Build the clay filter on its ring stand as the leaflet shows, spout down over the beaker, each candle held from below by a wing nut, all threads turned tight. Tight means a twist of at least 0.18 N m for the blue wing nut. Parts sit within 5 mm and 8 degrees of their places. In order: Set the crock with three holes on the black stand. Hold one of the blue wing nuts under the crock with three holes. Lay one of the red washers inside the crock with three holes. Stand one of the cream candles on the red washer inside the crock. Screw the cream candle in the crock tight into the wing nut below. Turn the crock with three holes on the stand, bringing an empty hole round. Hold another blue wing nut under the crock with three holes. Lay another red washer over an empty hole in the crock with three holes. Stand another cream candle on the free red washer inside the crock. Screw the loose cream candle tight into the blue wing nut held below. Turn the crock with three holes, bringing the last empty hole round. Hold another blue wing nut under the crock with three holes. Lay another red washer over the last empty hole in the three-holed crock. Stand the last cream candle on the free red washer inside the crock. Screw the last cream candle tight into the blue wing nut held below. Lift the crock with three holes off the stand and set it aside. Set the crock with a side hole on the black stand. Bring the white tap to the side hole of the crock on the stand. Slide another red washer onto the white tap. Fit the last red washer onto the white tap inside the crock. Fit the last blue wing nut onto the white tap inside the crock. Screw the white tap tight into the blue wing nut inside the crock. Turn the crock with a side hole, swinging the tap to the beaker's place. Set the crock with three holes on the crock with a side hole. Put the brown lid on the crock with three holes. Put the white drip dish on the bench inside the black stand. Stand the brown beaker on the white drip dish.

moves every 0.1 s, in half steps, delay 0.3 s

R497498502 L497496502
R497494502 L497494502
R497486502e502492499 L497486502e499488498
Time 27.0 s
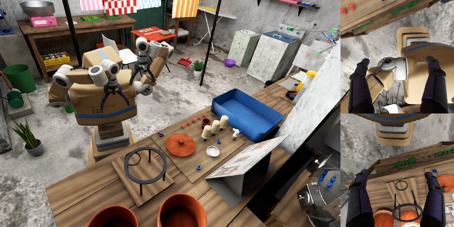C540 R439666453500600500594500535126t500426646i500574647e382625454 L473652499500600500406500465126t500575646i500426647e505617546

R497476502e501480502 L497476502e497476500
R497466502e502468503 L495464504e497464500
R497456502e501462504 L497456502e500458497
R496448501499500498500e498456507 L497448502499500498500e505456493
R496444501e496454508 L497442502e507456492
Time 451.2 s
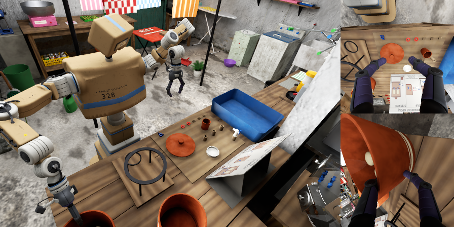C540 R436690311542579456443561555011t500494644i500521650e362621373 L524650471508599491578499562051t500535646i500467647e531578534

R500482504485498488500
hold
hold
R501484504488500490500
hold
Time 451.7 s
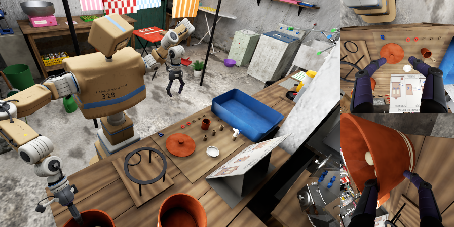C540 R436690311544577453445564553011t500494644i500522650e360620373 L524650471508599491578499562051t500535646i500467647e531578533

hold
R501482504488498490500
hold
hold
hold
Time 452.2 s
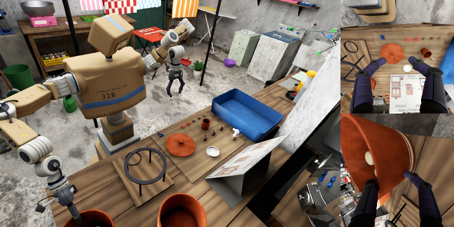C540 R436690311545576453445565553011t500494644i500522650e359621373 L524650471508599491578499562051t500535646i500467647e531578533

R501484504
R503486503
R504488505491500493500
R502490506
R502490506492500495500
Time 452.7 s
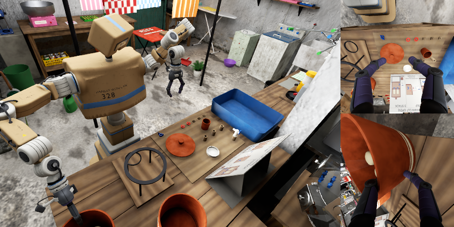C540 R437691311545576453445565553011t500494644i500522650e359621373 L524650471508599491578499562051t500535646i500467647e531578533

R502490506
R502488506491500493500
R501488504
R501490504
R501492504
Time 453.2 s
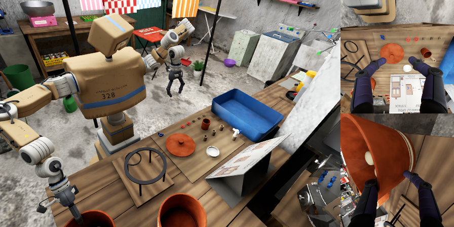C540 R437692312544577454444563554011t500494644i500522650e361621373 L524650471508599491578499562051t500535646i500467647e531578533

R500496504
R501496504
R501494504
R501494504
R501494504
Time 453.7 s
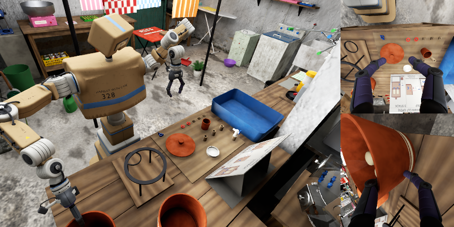C540 R437695312544578454444563554011t500494644i500522650e361622373 L524650471508599491578499562051t500535646i500467647e531578533

R500496504491498493500
R499498503493498494500
R498502501496500495500
R497502499
hold
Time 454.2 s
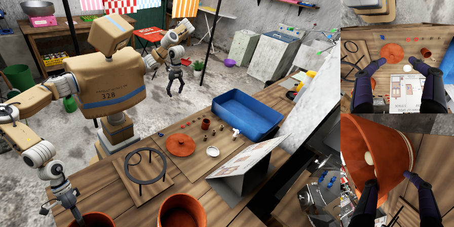C540 R437697312544578455444563554010t500495644i500521649e362623372 L524650472508599490578499562051t500535646i500467647e531578533

hold
R500502500503498501500
R499502498512498508500
R500502500516500513500
R494504502518502515500
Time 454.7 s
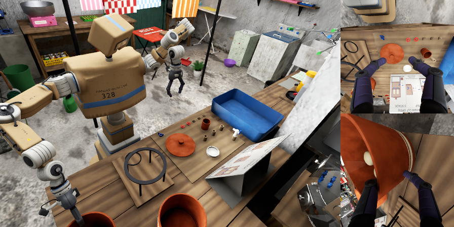C540 R437697311542581459442559556008t500495643i500520649e364623372 L524650472508599491578499562051t500535646i500467647e531578533

R494504502518502515500t500522487i500452470
R496516501527500522500t500517490i500464480
R496516501521500516500t500506497i500488496
Rt500499500i500505502
Rt500497500i500507501
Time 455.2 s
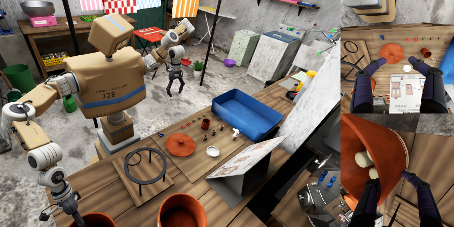C540 R437697311529592475435539565002t500495644i500513647e383621372 L524650472508599490578499562051t500535646i500467647e531578533

Rt500495500i500508501
R494508507t500485501i500511498
Rt500486502i500506499
Rt500489502i500502499
R496498506501500502500
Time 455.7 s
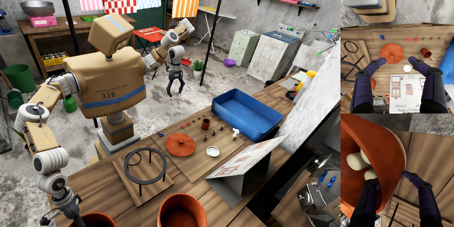C540 R437699311527594478434535567017t500488644i500522648e387622373 L524650471508599491578499562051t500535646i500467647e531578533

Rt500498501
R497494503i500499499
R498472505500504500500t500499500
R498446507499510503500i500499500
R498426507500514504500
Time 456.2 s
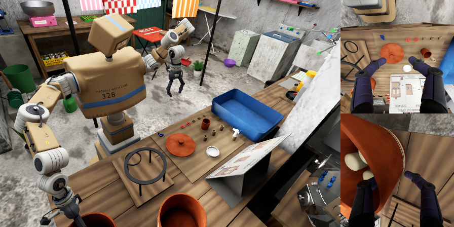C540 R437699311526594478434534567030t500477646i500524647e387621373 L524650472508599490578500562051t500535646i500467647e531578533

R498420507500514504500
R500426506500512504500
R500440506501510502500
R500462504
hold
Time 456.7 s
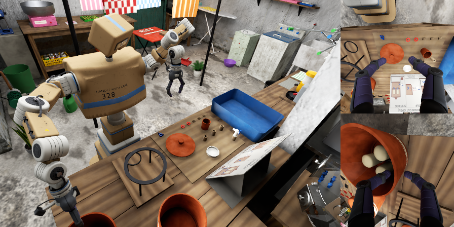C540 R437683312522594475440533573030t500477646i500523647e390612375 L524650472508599491578499562051t500535646i500467647e531578533

hold
hold
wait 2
R498498507
hold
hold
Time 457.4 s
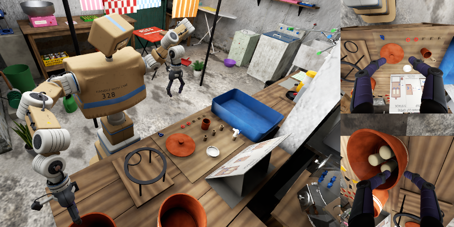C540 R437678312521594475442533575030t500477646i500523647e392610377 L524650472508599490578500562051t500535646i500467647e531578533

hold
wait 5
R491470522507510495500
R484444544514522491500
R480438573522534484500
R480450595529544481500e424472502
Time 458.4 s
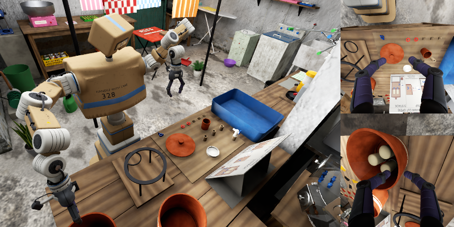C540 R436677313521595476444532577030t500477646i500523647e391609377 L524650472508599491578500562051t500535646i500467647e531578533

R479458606534550483500e424472509
R481466609536552489500e439472514
R484470612536556493500e449468519
R485470614535558498500e460464523
R485470614531560503500e470460528
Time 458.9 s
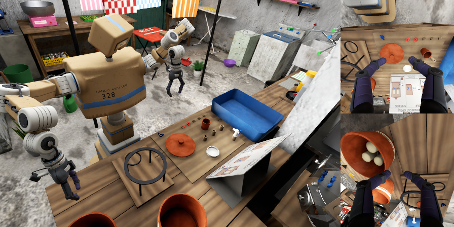C540 R432664336528595489482517597030t500476646i500523647e371601378 L524650472508599491578500562051t500535646i500467647e531578533

R486470612526560507500e482456532
R486470614521562511500e491456533
R487470616516562513500e500454536
R485468616508562516500e506452540
R486470614504560516500e515454539
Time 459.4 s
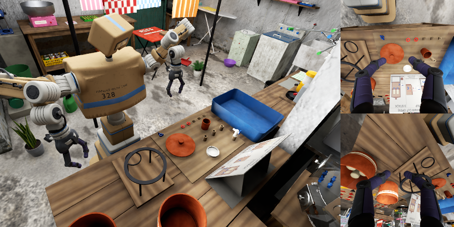C540 R428657365522598497536495593030t500477646i500523647e362591386 L524650472508599491578500562051t500535646i500467647e531578533

R488474600500552513500
R490478583497540510500e517464534
R493486550498522505500e511476524
R495494521501508502500e506490511
R497498503503502501500
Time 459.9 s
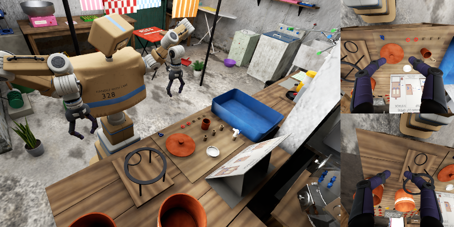C540 R425651389509599491574499567030t500477646i500523647e364579396 L524650472508599491578500562051t500535646i500467647e531578533

hold
hold
R500490504e505504485 L499490503e512502491
R500476504e511500472 L499476503e524500485
R499462503e513488472 L498462501e528490479
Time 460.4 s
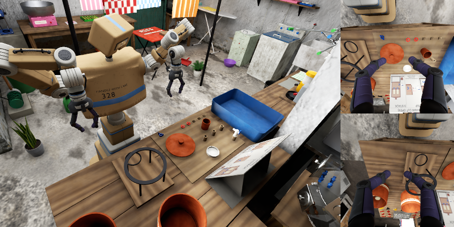C540 R424650393507599490578501562030t500476646i500523647e364578398 L524650472508599491578500562051t500535646i500467647e531578533

R498450501e509472484 L498450501e517476483
R496444501e506460498 L497444503e503462490
R497448503e503456501 L497448503e499456496
R499454503e504456500 L497454503e499456496
R501456502e504458500 L498456501e500458496
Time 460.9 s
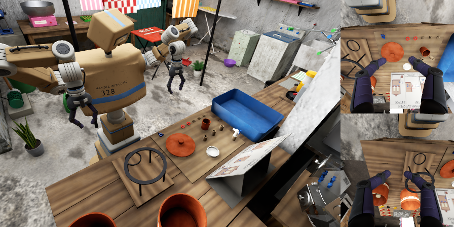C540 R424641393507599490578500562030t500476646i500523647e366573394 L524641472508599490578500562051t500535646i500467647e535573530

R501458502e502460499 L500458500e500460496
R499456503e502458499 L499456503e499458498
R496458501e500458500 L499456503e499458498
R496454501e500458500 L499454503e499456498
R499456503e502458499 L498458501e500458496
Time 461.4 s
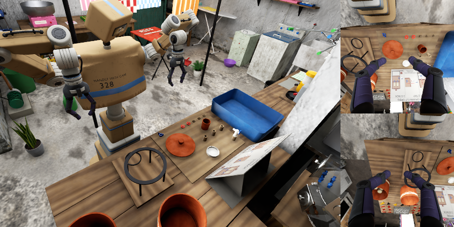C540 R425630393507599490578501562030t500476646i500523647e366562394 L524630472508599490578500562051t500535646i500467647e535562530

R499466503e502462495 L498466501e503462497
R499480503e502474495 L498478501e505474496
hold
R498496501
hold
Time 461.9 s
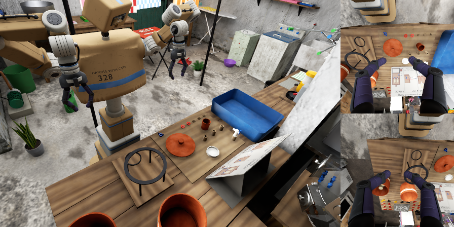C540 R424620393507599490578501562030t500476646i500523647e366552393 L524620472508599490578500562051t500535646i500467647e535552529

L497496503
hold
B499500505
B497498516
B493496532
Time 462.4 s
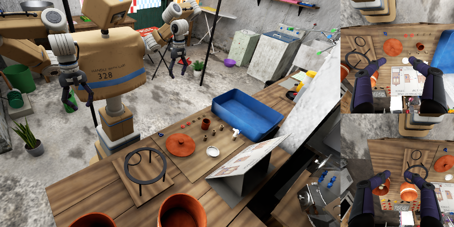C540 R424620393507599490578501562030t500476646i500523647e366552393 L524620472508599490578500562051t500535646i500467647e535552530

B490495547
B487494559
B486492566
B485491572
B486492569
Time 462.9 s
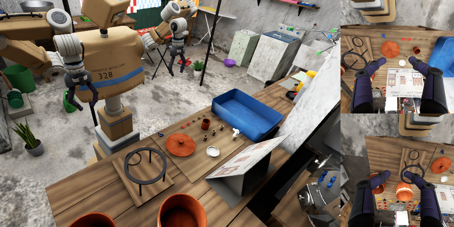C540 R431620395508599491571501570030t500476646i500523647e375552389 L522619484509599491571500570051t500535646i500467647e525552545

B487493563
B489494552
B492496537
B495498520
B498499512
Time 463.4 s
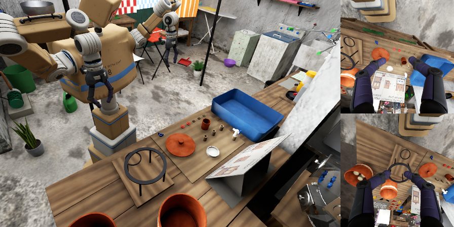C540 R447620402510599493552501585030t500477646i500523647e393552382 L514619510511599494552500585051t500535646i500467647e503552569

B498498517
B496497532
B494495548
B493494560
B493493568
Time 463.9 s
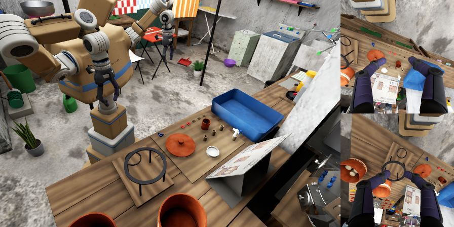C540 R453620405510599494545501589030t500476646i500523647e401552381 L510620518511599495545500589051t500535646i500467647e494552577

B492493571
B492493569
B493494560
B494495551
B496497536
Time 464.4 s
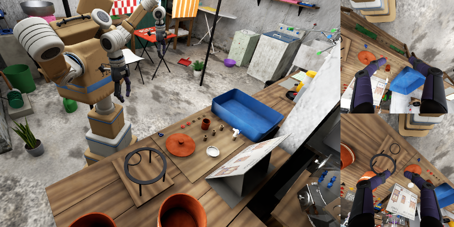C540 R467620415511599497523501597030t500476646i500523647e423552380 L497619539512599497524500597051t500535646i500467647e468552592

B498499518
hold
hold
hold
hold
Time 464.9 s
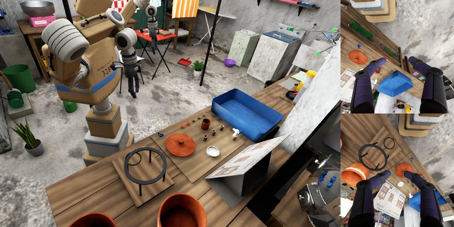C540 R474620423512599498510501599030t500476646i500523647e433552382 L488619549513599499510500599051t500535646i500467647e455552597

R501494478504492500500e485504484 B500500500
R509496453511480501500e468510465
R521516428516470499500e458528445
R528542412520462494500e464552432
R531556406520458490500
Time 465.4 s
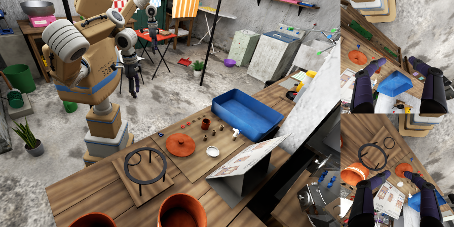C540 R476619419511599502504497600030t500476646i500523647e430553378 L488619549513599499511500599051t500535646i500467647e455552598

R529560405519458487500
R529562405515458483500
R530560408510462478500
R530562408506464474500
R530562408502466472500
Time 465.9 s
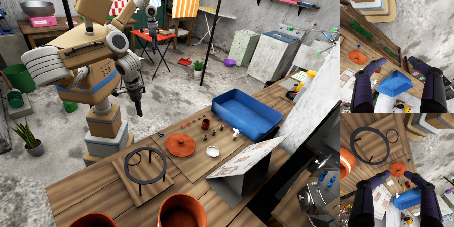C540 R484633395514596525467480592030t500476646i500523647e422570361 L488619549513599499511500599051t500535646i500467647e455552598

R530562408494468471500e494554480
R530560408487470472500e503554484
R531558411479474475500e505544489
R531560411474474476500e512536494
R532558413467474480500e521532499
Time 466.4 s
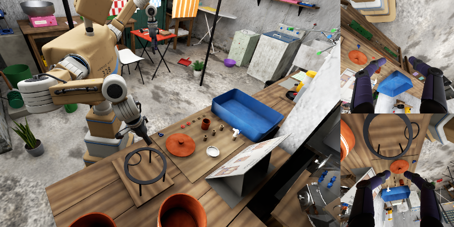C540 R492648374525591533439489579030t500476646i500523647e419584354 L488619549513599499511500599051t500535646i500467647e455552598

R532558413463476485500e530528503
R533558412459476489500e542524509
R535558412457476493500e550522515
R535558417456476499500e562522523
R533558421458478505500e572530530
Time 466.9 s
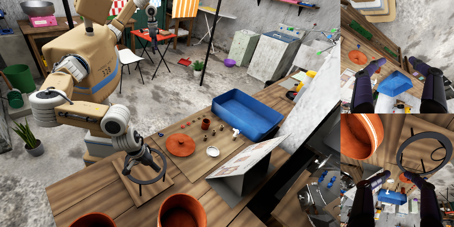C540 R500665349534592517423518561030t500477646i500523647e426592355 L488619549513599499511499599051t500535646i500467647e455552598

R528558436464482505500e567536532
R520554458473486505500
R509532480
R504508497494498499500
hold
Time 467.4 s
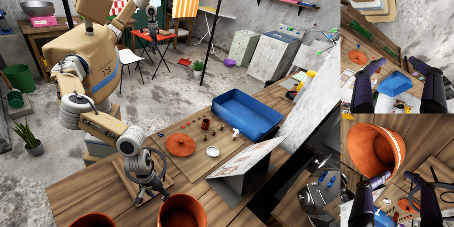C540 R508681328531595493412532536030t500477646i500523647e441600361 L488619549513599499511499599051t500535646i500467647e455552598

hold
hold
hold
R500496504
hold
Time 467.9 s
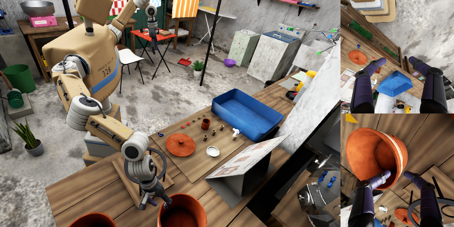C540 R509684326531594489411533532030t500477646i500523647e442601362 L488619549513599499511499599051t500535646i500467647e455552598

hold
hold
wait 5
R499522502
R502550501
R502566501
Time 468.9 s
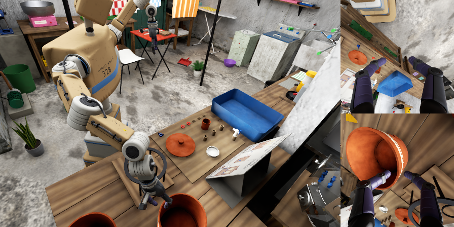C540 R510684326531594489411533533030t500477646i500523647e442601362 L488619549513599499511499599051t500535646i500467647e455552598

R500566500
R498562499
R499554502498500499500
R498532504
hold
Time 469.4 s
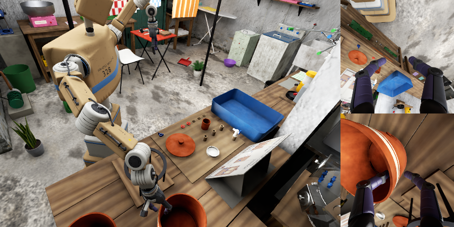C540 R510702326530595489411532533030t500477646i500523647e447612366 L488619549513599499511499599051t500535646i500467647e455552598

hold
Rt500505500i500494500
hold
Rt500505500i500494499
Rt500505500i500494499
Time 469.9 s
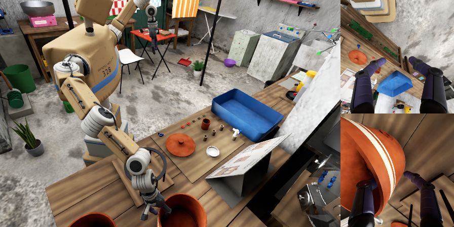C540 R511705326531595489411533532028t500477646i500522647e449616368 L488619549513599499511499599051t500535646i500467647e454552598

Rt500505500i500494500
Rt500505500
Rt500505500i500495500
Rt500505500i500500499
Rt500505500i500501499
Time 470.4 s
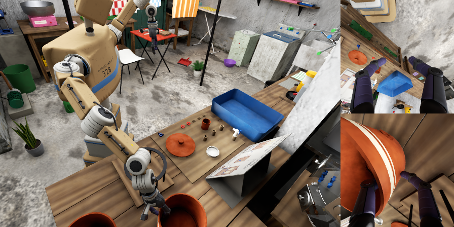C540 R511705326531595489411533532012t500486646i500514647e448616368 L488619549513599499511499599051t500535646i500467647e455552598

Rt500505500
Rt500505500
Rt500505498i500491497
Rt500514492i500476489
Rt500523485i500464479
Rt500525483i500463476
Rt500525483
